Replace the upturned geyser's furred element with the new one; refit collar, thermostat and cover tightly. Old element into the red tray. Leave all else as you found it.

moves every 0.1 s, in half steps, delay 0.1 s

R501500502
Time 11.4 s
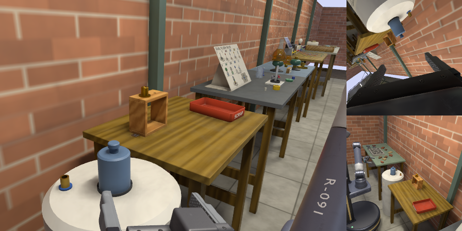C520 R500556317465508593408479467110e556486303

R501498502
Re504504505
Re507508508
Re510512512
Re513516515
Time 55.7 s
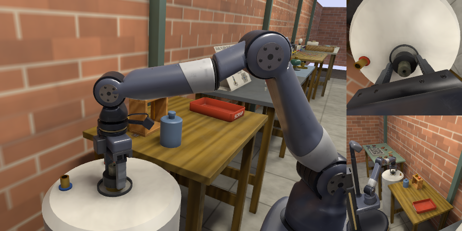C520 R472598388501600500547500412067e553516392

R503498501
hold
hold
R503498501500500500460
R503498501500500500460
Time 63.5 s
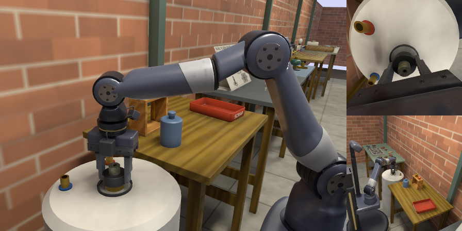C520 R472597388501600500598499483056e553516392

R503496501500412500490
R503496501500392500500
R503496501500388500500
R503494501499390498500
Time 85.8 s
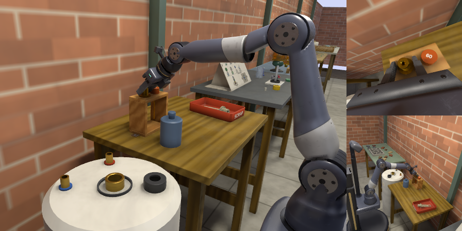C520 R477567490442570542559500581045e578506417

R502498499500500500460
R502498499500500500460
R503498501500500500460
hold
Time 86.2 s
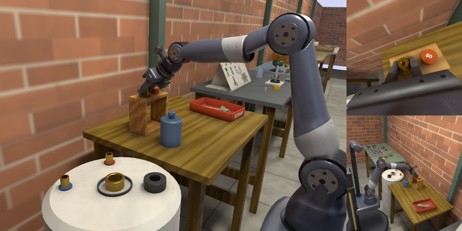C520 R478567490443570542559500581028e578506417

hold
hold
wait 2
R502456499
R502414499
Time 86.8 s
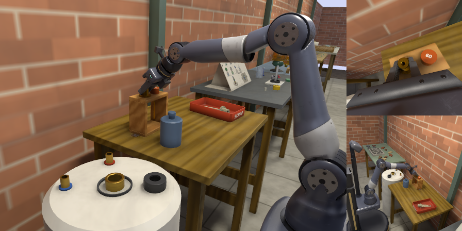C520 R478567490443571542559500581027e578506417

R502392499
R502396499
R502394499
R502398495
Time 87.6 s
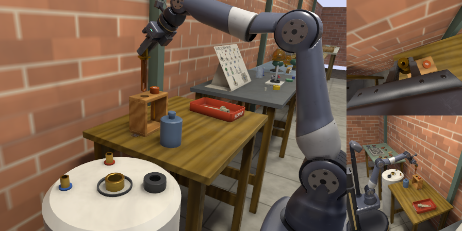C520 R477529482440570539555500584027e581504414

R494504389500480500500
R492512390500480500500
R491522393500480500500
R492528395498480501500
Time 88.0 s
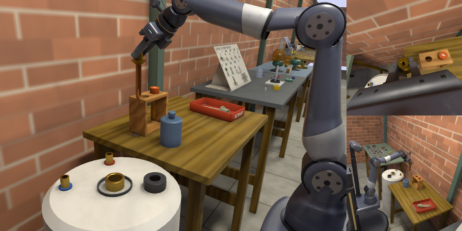C520 R475530458436570531542499591027e588500405

R495532395498480501500
R493534396500480500500
R492536395500478500500
R493534396499478498500
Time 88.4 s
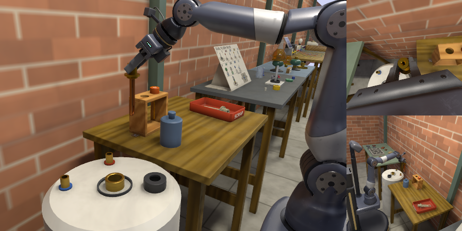C520 R473538435432570521529500596027e594499400

R495536395499478498500
R495536395500478500500
R494536398500478500500
R494538398500478500500
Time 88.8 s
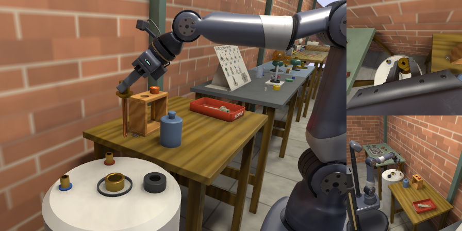C520 R472546412430570509513499599027e597498397

R495540400500478500500
R495540404498478501500
R496528431498484501500
R499516462500492500500
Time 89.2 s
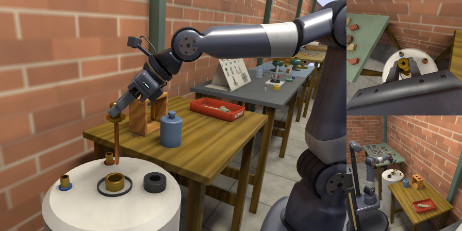C520 R470555391429570498497500600027e595499395

R501504486
R502500495500498500500
hold
R501498502
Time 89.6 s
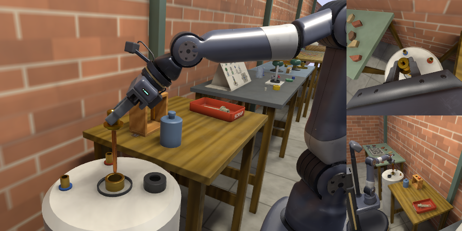C520 R470557387429570496494500600027e595499394

hold
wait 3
R503518501
R503540501
R501562502
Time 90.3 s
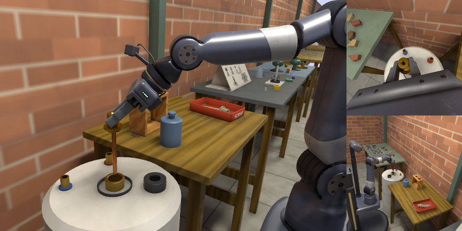C520 R470560387429570496494500600027e594499394

R501576502
R503584501
R503586501
R503580501
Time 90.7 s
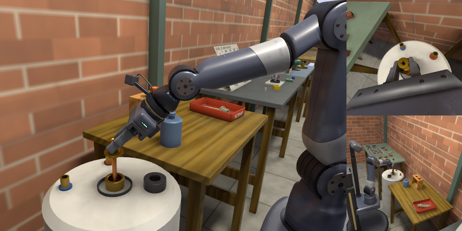C520 R470577387429570496494500600027e589500394

R504574503
R503554501
R503534501
R503516501
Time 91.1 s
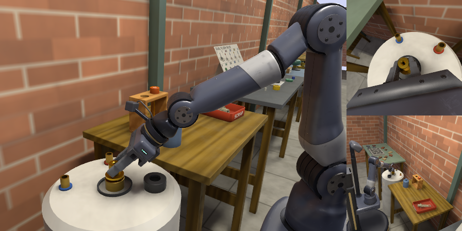C520 R470592387429570496494499600027e581502394

hold
hold
R503502501499500498523
R503500501
R503498501500500500500
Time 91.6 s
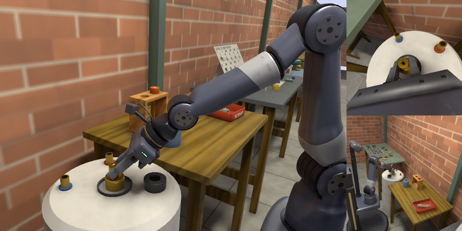C520 R470592387429570496494500600028e580502394

hold
hold
hold
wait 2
R515490503505494488526
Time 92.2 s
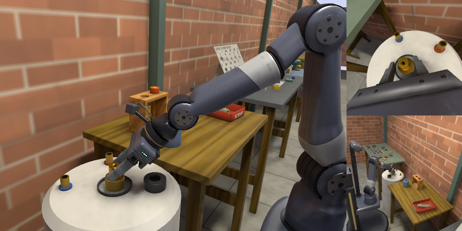C520 R470592387429570496494500600050e581502394

R531480503508486477500
R538474502508482473500
R539476501507482471500
R541480500507484471500
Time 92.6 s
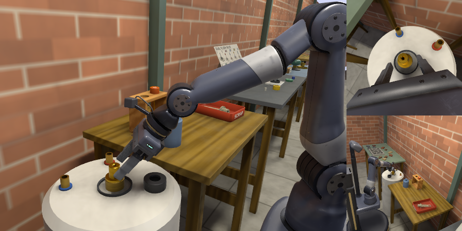C520 R475589388440579494486497599072e584501394

R544482501510484472500
R545488503510484472500
R548490503508482473500
R548492503508482473500
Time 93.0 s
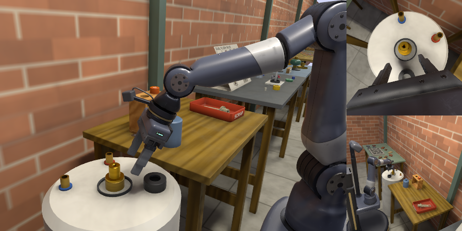C520 R484585388458591493473495596076e587500395

R545496503509484470500
R538504502509484470500
R530512504508484473500
R525522504508484473500
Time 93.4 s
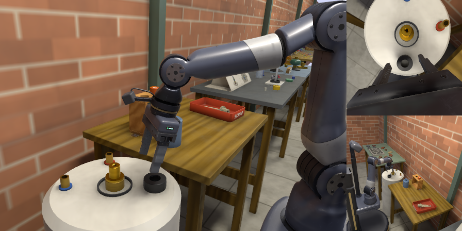C520 R493585388479598495459496591076e586500394

R517528502508484473500
R510524501507488480500
R505516502503492489500
R504506503502496495500
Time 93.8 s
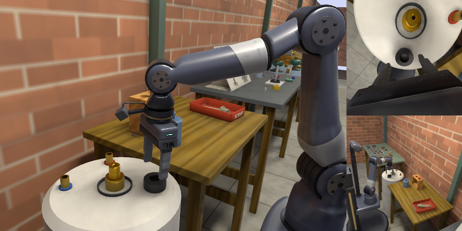C520 R497590389498600500449499586076e578503394

R501502502
hold
hold
hold
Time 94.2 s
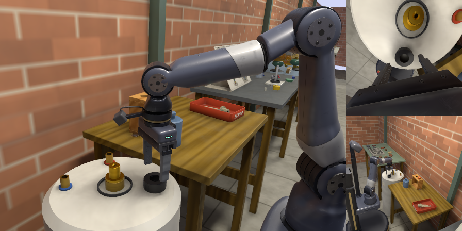C520 R497591389500600500447500585076e576503393

R503530501500500500497
R503558501
R500550500
R501526502
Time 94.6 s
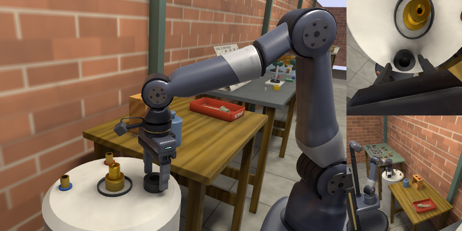C520 R498599389501600500447500585073e574504393

R503510501
hold
hold
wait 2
R499498503498500501460
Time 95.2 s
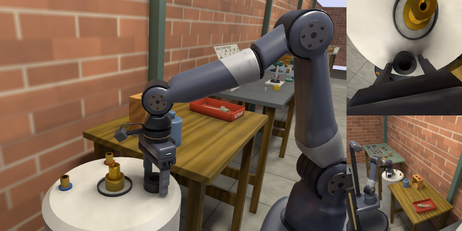C520 R498601389501600500447500585073e573505393

R499498503498500501460
R501498502500500500460
R501498502500500500460
R501500502500500500490
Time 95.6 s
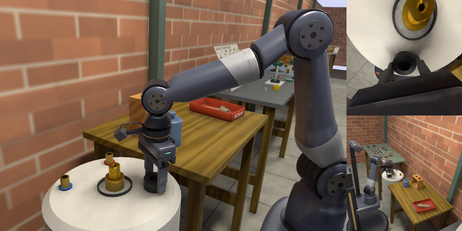C520 R497601389500600500447500585056e573505393

R501500502500500500490
R502498499500500500490
hold
hold
hold
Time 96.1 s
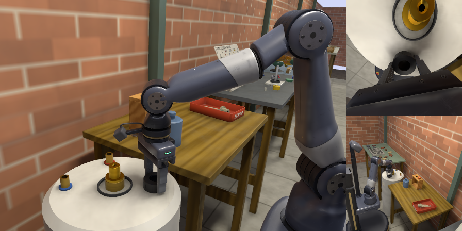C520 R497601389501600500447500585056e573505393

R501466502500484500500
R501434502500470500500
R498424501500464500500
R491430500500464500500
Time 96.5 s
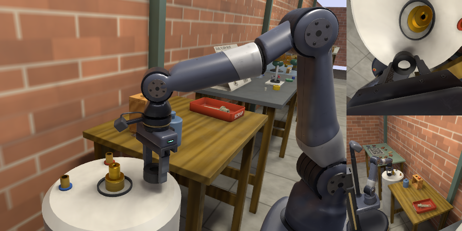C520 R497592389500600500436500576056e575504394

R478444501500464500500
R463458500500464500500
R446474498499462498500
R436488496500464500500
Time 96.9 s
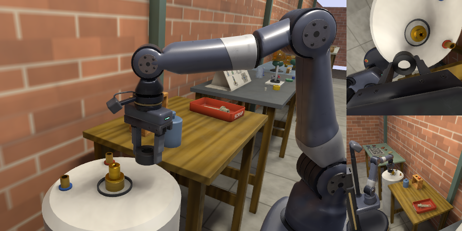C520 R491581389501600500417501556056e574504393

R427496497500464500500
R430502497500466500500
R444518499500472500500
R465536499499482503500
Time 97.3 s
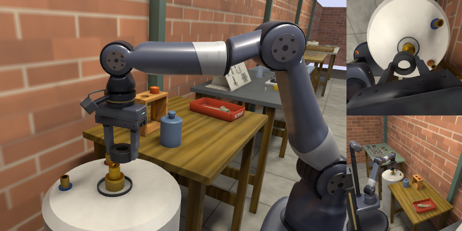C520 R475581388502600500405501532056e560511393

R484546500499492503500
R496552502
R501544502
R503534501
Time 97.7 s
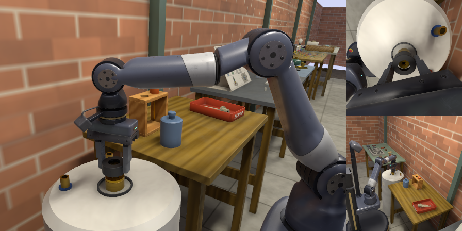C520 R472591388501600500404501526056e554515393

R503526501
R503524501
R503514501
hold
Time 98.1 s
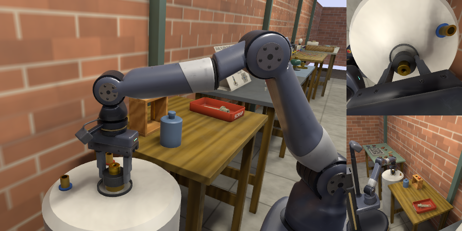C520 R472597387500600500404500527056e553516393

hold
R503502501500546500500
R501502502500592500500
R501502502500610500500
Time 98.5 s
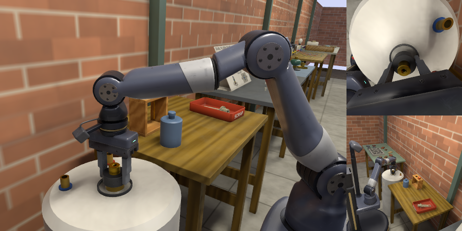C520 R472597387500600500412500548056e553516393

R501502502500612500500
R501502502500612500500
R501502502501612502500
R501502502501612502500
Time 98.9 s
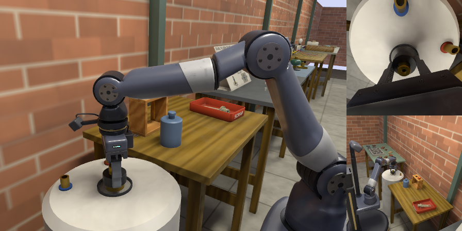C520 R472597387501600500475501597056e553516393

R501502502500614500500
R501502502500614500500
R501502502503614501500
R501502502503612501500
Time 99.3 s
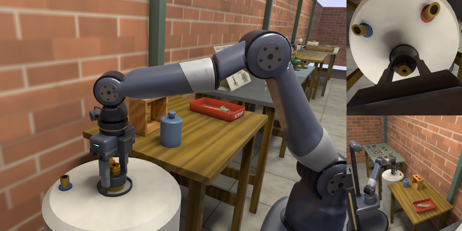C520 R472597387500600499555500583056e553516393

R502502504503612501500
R502502504502612499500
R502502504502610499500
R502502504502612499500
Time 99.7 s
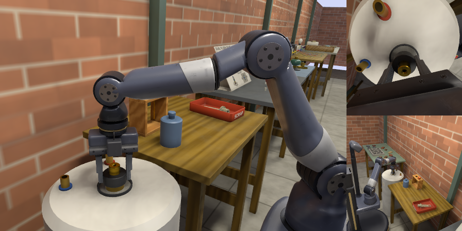C520 R472597387500600500599500516056e553516392

R502502504502614499500
R502502504502614499500
R502502504502612499500
R502502504502612499500
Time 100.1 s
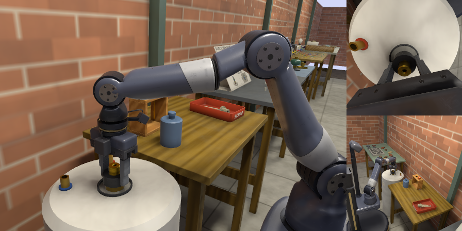C520 R472597387500600500578499438056e553516392

R504502503502604499500
R504502503502566499500
hold
hold
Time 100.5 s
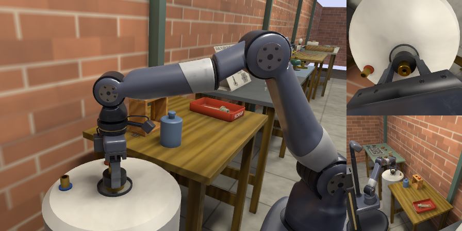C520 R472597387500600500530500405056e553516392

hold
R503498501500500500500
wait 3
R503500501500498500511
R504502503502488499500
R502502504502454499500
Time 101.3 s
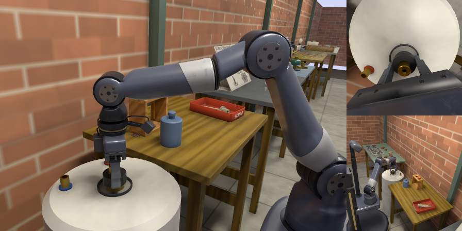C520 R472598387501600500531500405061e553516392

R501498502500418500500
R501498502500398500500
R503498501500392500500
R502498499499390498500
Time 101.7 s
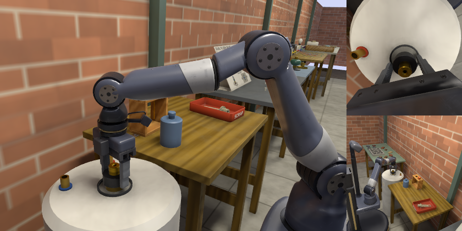C520 R472598388500600501581500441067e553516392

R502496499499390498500
R501498502500390500500
R503498501500388500500
R503498501499390498500
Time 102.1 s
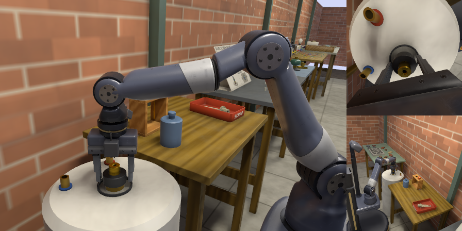C520 R472598388500600501598500519067e553516392

R503498501499388498500
R501498502500390500500
R500498500500390500500
R502498499499388498500
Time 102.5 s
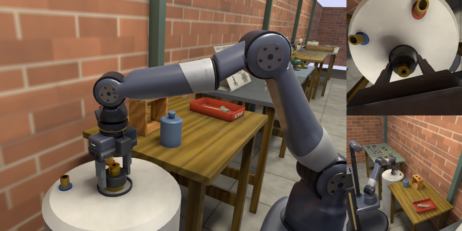C520 R472598388500600501552499585067e553516392

R503498501499390498500
R503498501500388500500
R503498501500388500500
R503498501499390498500
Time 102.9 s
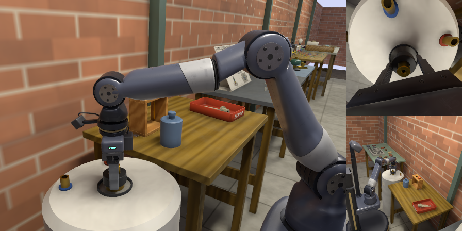C520 R472598388500600500472500596067e553516392

R501498502499390498500
R501498502500390500500
R503498501500390500500
R502498499500390500500
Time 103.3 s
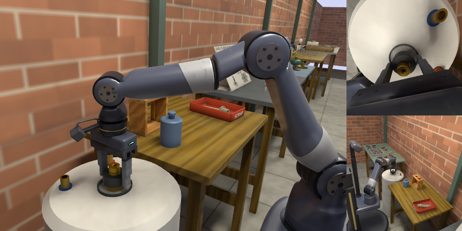C520 R472597388501600500410501544067e553516392

R502500499499392498500
R503500501499390498500
R501498502500390500500
R501498502498390501500
